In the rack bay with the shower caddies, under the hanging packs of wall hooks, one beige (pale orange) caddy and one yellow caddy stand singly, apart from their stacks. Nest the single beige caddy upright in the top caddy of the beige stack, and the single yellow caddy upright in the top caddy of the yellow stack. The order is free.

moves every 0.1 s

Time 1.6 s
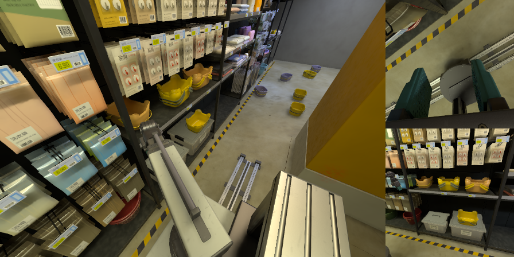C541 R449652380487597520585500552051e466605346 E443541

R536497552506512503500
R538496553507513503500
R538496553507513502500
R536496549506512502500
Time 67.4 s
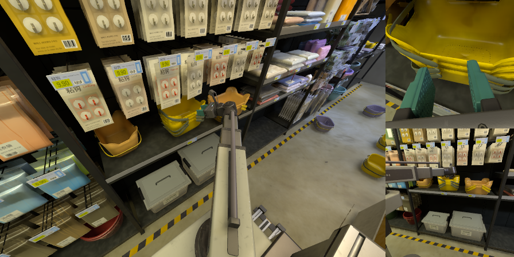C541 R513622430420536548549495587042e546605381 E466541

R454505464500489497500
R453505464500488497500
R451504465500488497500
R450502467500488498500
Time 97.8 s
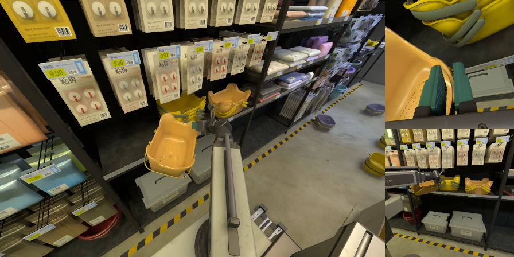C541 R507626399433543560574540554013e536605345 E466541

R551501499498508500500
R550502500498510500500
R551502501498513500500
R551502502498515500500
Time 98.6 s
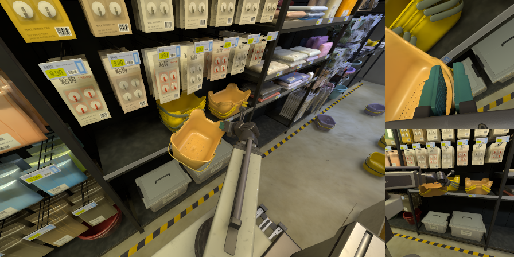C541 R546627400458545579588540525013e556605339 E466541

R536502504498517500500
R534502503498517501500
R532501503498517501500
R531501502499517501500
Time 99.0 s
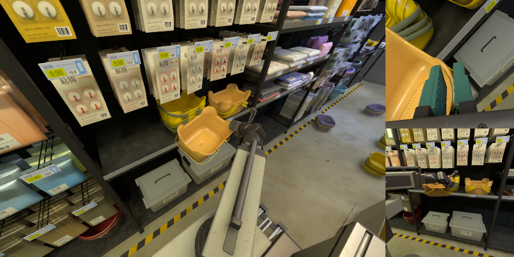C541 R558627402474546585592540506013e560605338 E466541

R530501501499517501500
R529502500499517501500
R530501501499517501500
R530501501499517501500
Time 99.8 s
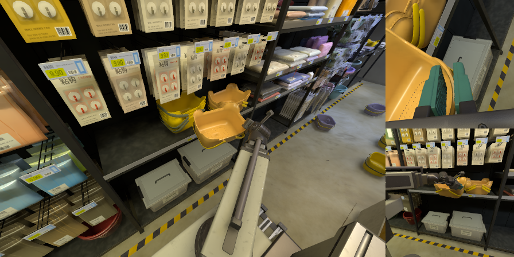C541 R584628404517548586584539462013e564605340 E466541

R516500507500508501500
R506500503
hold
R499500500500500502500
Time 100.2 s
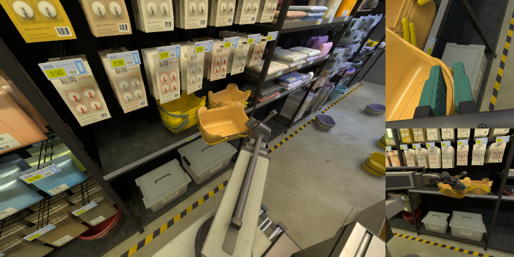C541 R589628405523548585581539456013e565605342 E466541

hold
hold
hold
B500499500
B500491500
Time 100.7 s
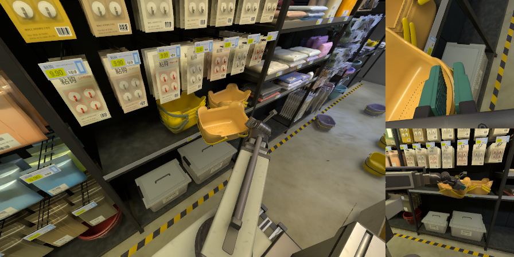C541 R589628405523548585581539456013e565605342 E466541

R500499500501500502500 B500477500
B500466500
B500468500
B500481500
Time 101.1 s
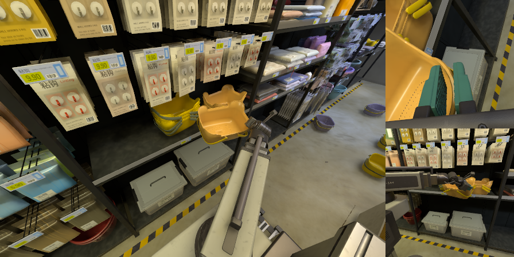C541 R588629405522548585580540456013e565605342 E466541

hold
hold
hold
hold
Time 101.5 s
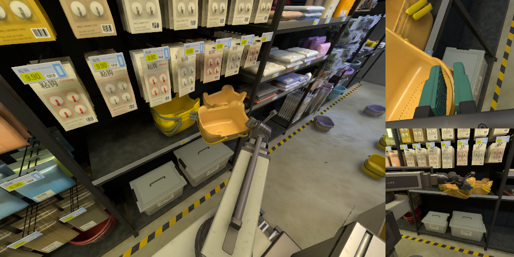C541 R589628405522548585580540456013e566605342 E466541

R500500500
hold
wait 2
R500498500
R500493500e500494500
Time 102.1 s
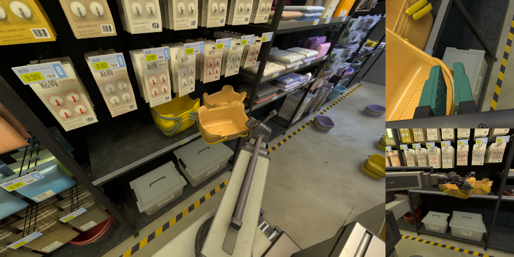C541 R589628405522548585580540456013e566605342 E466541

R500487500e500488500
R500481500e500482500
R500476500e500478499
R500471500e499476498
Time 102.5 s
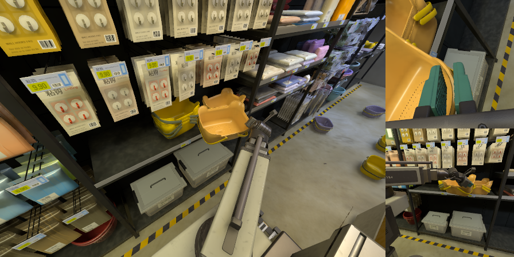C541 R589628406522548585580540456013e566606342 E466541

R500468499e499475497
R499470499e499476498
R499471500e499476499
R500472500e500476500
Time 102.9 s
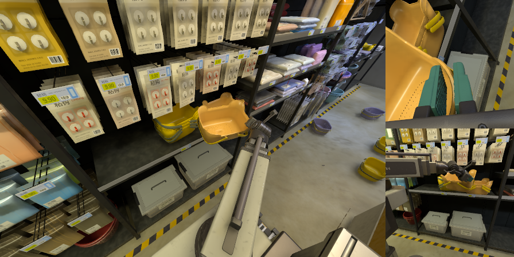C541 R589627405523546586580541457013e565606342 E466541

R500471500e500476499
R500472500e500476499
R500472500e500476500
R500472500e500476500
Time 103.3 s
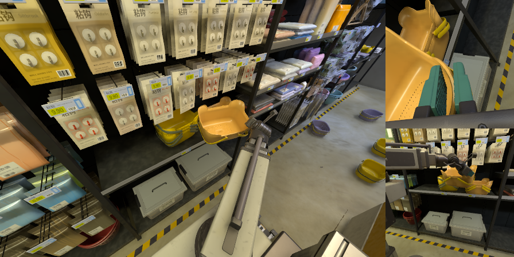C541 R589627405523546586581541457013e565606342 E466541

R500472500e500476500
R500472500e500476500
R500472500e500476499
R500472500e500476499
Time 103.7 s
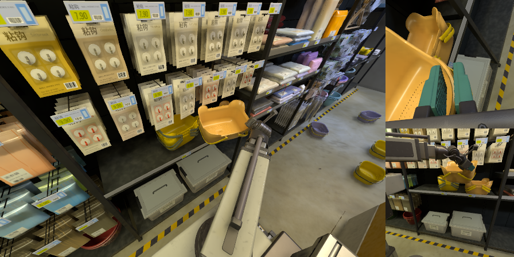C541 R589627405523546586581541457013e565606342 E466541

R500472500e499476499
R499474500e500476500
R499477500e500476501
R500483500e500481501
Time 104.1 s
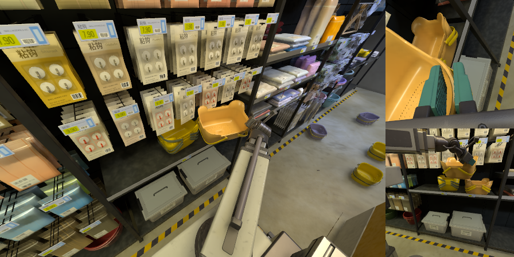C541 R589628405522548585580540456013e565606342 E466541

R500490500e500490500
hold
hold
hold
R508501508500498501500
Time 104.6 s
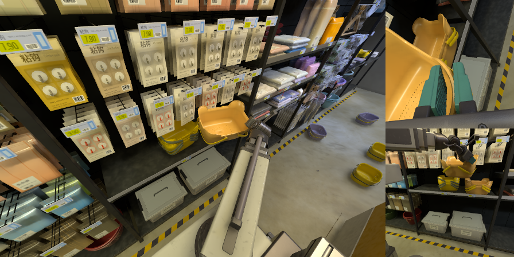C541 R589628406522548585580540456013e566605342 E466541

R516502517498497500500
R525504528497495499500
R530505533497495499500
R533504536497494499500
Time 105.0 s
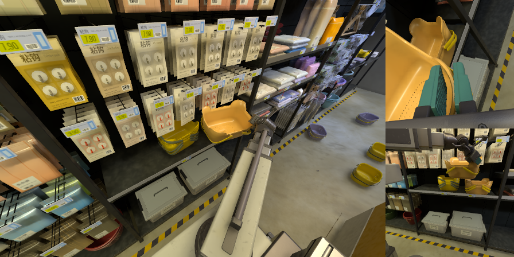C541 R597630415518551584584537460013e575605352 E466541

R534504536497494499500
R534505536497494498500
R534505536497494498500
R534505536497494498500
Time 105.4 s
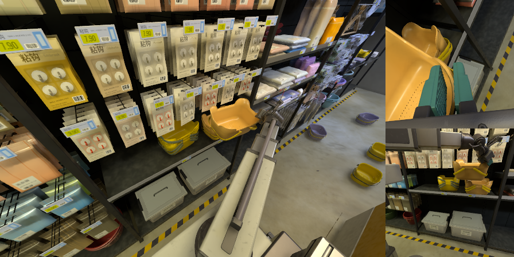C541 R611631429512555583589532466013e591605368 E466541

R534504535496493499500
R534504535497493499500
R533504536497494498500
R528504538497494498500
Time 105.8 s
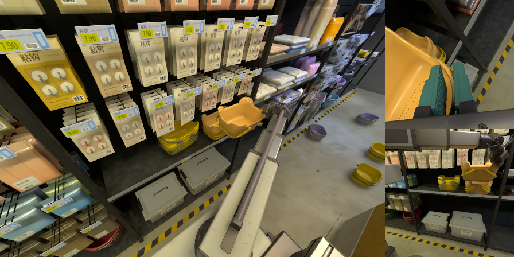C541 R624633444506558581593527473013e606605384 E466541

R519503540497495499500
R502502541498497500500
R484501541499499500500
R472501540498499499500
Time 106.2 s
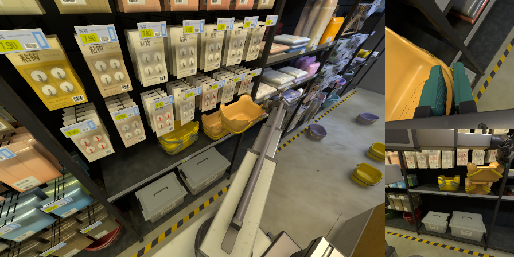C541 R626634460504561579594524477013e610605400 E466541

R469503540497499499500
R470506539495500498500
R471508539494500497500
R470507539495500497500
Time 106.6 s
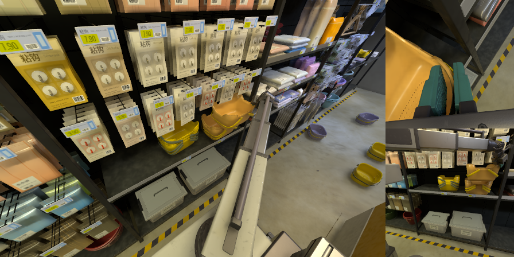C541 R615637475507565576595518476013e600605416 E466541

R471504539497499499500
R475503534498500500500
R480503529498500500500
R485502524
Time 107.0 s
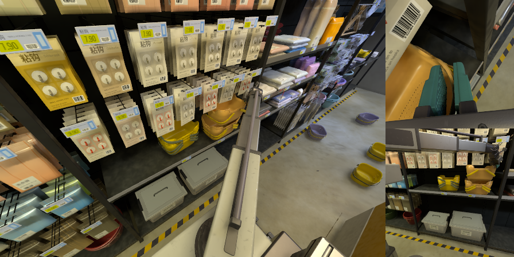C541 R605638490509568573596514475013e591605431 E466541

R490501521
R495499515501499502500
R499497509502499503500
R501497504
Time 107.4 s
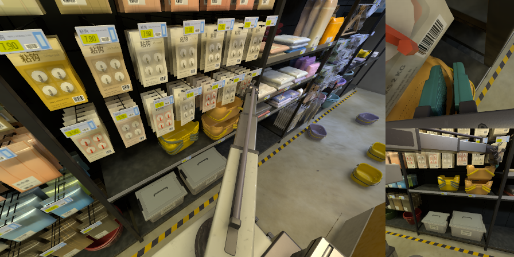C541 R602638496508568573596516476013e589605437 E466541

hold
hold
hold
hold
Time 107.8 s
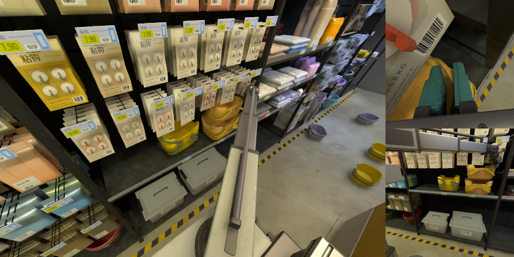C541 R602638497507567574596516476013e590605437 E466541

hold
hold
R500501499
R500504499e499505499
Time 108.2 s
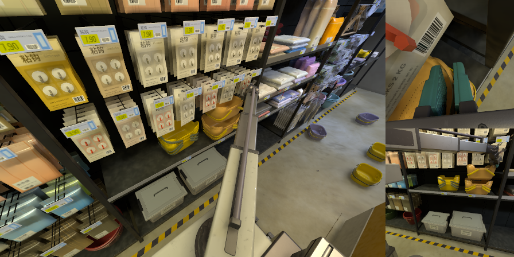C541 R602638497507567574596516476013e590605437 E466541

R500510500e499511499
R499518500e499518500
R499524500e499522501
R500530499e500524502
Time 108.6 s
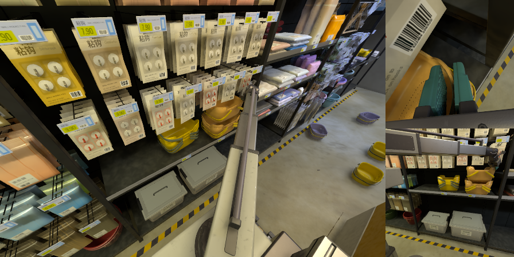C541 R602638497507567574596516476013e590606437 E466541

R500530500e500525502
R500529500e500524501
R500528500e500524500
R500527499e500524500
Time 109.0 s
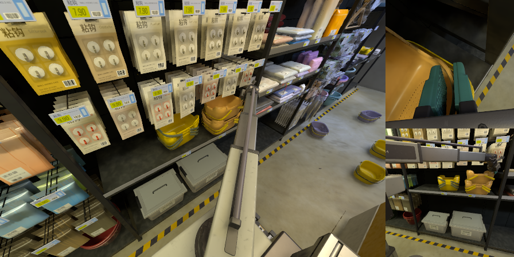C541 R602638497507568573596516476013e590606438 E466541

R500527500e499524500
R500528500e499524500
R500528500e499524501
R501525500e498524499
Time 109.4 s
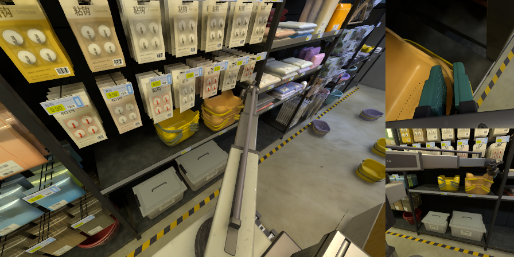C541 R602638497506569573595518476013e591606438 E466541

R499520502e496523497
R498512503503500497500e495515497
hold
hold
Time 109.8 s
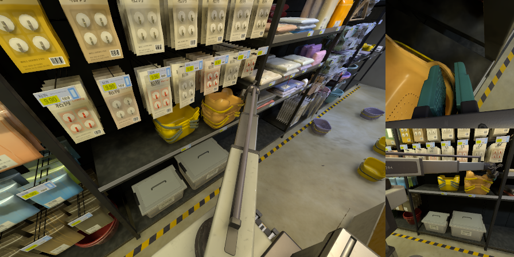C541 R603637497506568573595518476015e591605438 E466541

hold
hold
hold
hold
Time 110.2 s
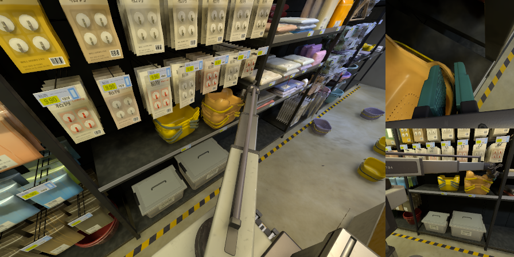C541 R603637497506568573595517476015e590605438 E466541

hold
hold
hold
hold
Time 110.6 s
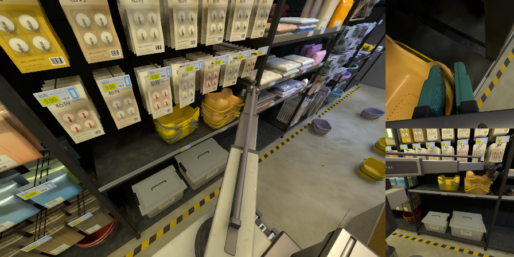C541 R603638497506568573595518476014e590605438 E466541

hold
hold
hold
hold
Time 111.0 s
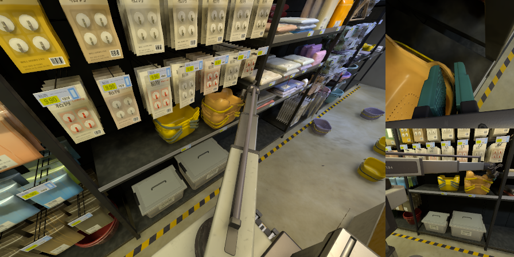C541 R603638497506568573595518475014e590605438 E466541

hold
hold
R496499505501502499500
R493499509501504499500
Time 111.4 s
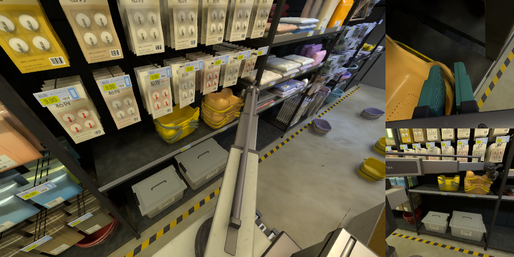C541 R602638497507568573595518475014e590605438 E466541

R490500514501507498500
R488500517500508498500
R487500521500508499500
R487500522500507499500
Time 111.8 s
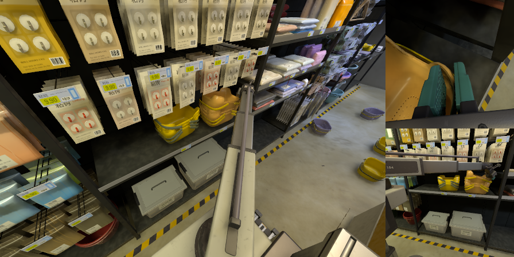C541 R598637502514567573592518466014e583605443 E466541

R490501518500505499500
R492501514500504499500
R495501508
hold
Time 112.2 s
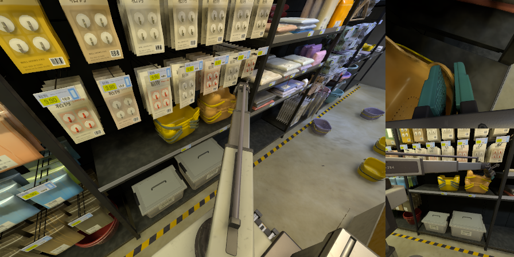C541 R595638507518567572590518461014e579605449 E466541

hold
R500501502500500498528
hold
hold
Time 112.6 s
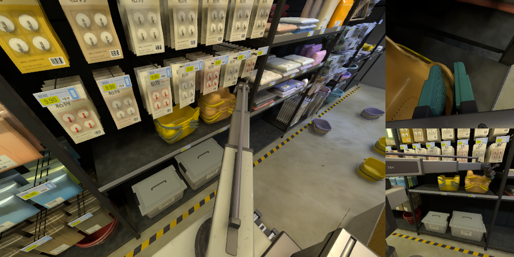C541 R595637507518567572590518461014e579605449 E466541

hold
hold
hold
hold
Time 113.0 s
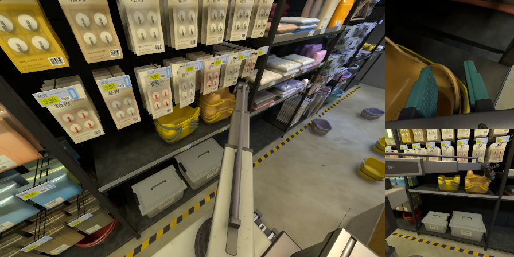C541 R595638507519567572591516461039e579605449 E466541

hold
hold
hold
R501496499503499499500
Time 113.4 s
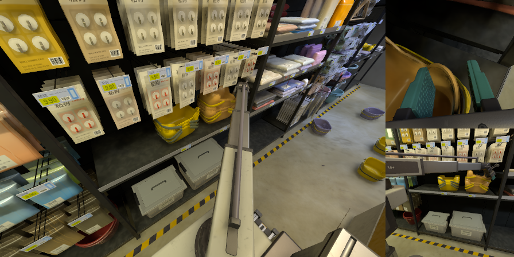C541 R595637507519567572591516461042e579605449 E466541

R502492498506498497500
R503487496509497496500
R502483494512496495500
R502478492515494494500
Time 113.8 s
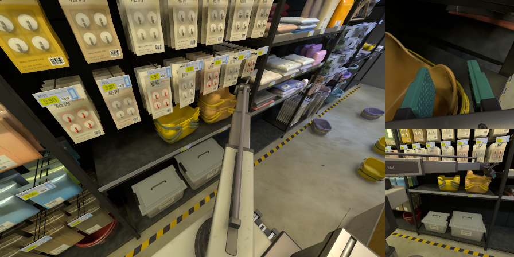C541 R596632506519556581593516467042e579605444 E466541

R500474488517493494500
R491474479517493494500
R479475470515493494500
R468479462512491494500
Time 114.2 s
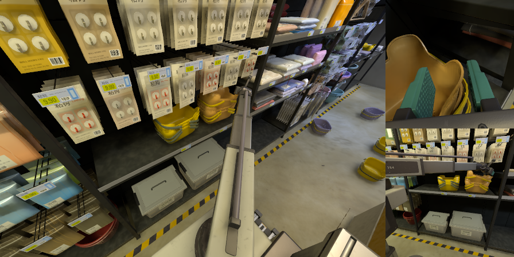C541 R591622497514536592597513480042e577605430 E466541

R461484458509489494500
R457489455506487495500
R455493455504486495500
R454495457503484496500
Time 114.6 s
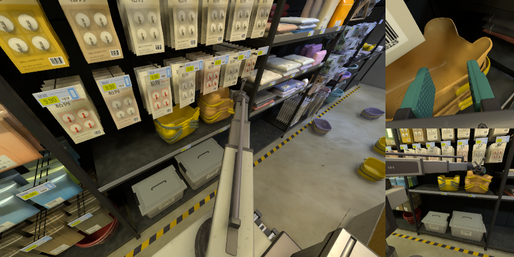C541 R574619479500528596600507498042e568605411 E466541

R452497459502482496500
R450497462502480496500
R450498466502480497500
R456498472502482498500
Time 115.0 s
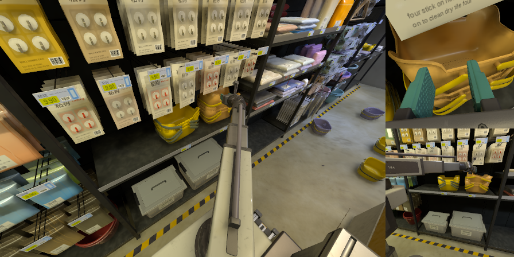C541 R555618465478526594597502523042e560605396 E466541

R465499478501485498500
R479500487501491499500
R491500495
R498500500500499500500
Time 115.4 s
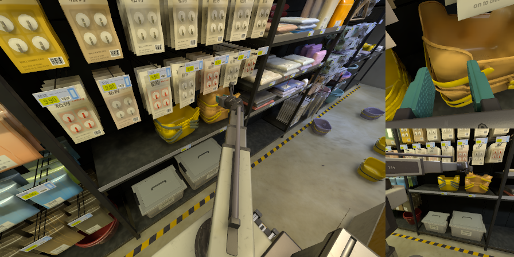C541 R548617460468526591595500533042e557605391 E466541

hold
hold
R500498500
R500491500e501491500
R500483500e500483500
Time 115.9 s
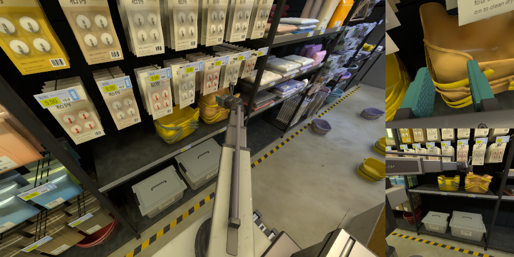C541 R548617460468526591594500533042e557606392 E466541

R500477500e500478500
R500478500e500479500
R500485500e500485500
hold
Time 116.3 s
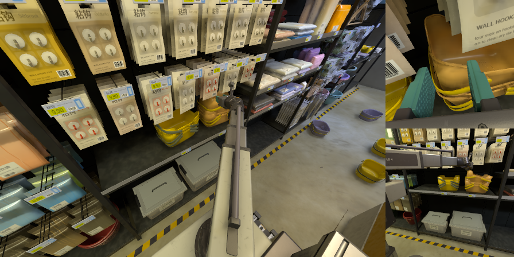C541 R548617460468526591594500533042e557605392 E466541

hold
hold
R492501511500500500460
R484500523500500500460
